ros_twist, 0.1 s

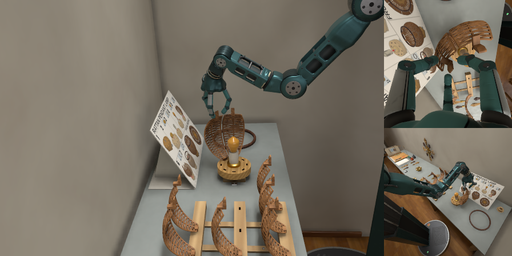R 539 211 263, -4 0 -100, -99 16 4, 45, tips 0 -31 152, 27 15 152, -27 16 152. Base. Camera -319 1245 855, 62 -65 -44, -74 -67 -7

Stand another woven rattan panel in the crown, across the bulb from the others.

twist: {linear: {x: -0.016, y: 0.010, z: 0.101}, angular: {x: 0.01, y: -0.01, z: 0.09}}
gripper: {position: 0.046}
thumb: {thumb_x: 0.000, thumb_y: 0.000, thumb_z: 0.000}
index: {index_x: 0.000, index_y: 0.000, index_z: 0.000}
middle: {middle_x: 0.000, middle_y: 0.000, middle_z: 0.000}
cmd_vel: {linear: {x: 0.000, y: 0.000}, angular: {z: 0.00}}
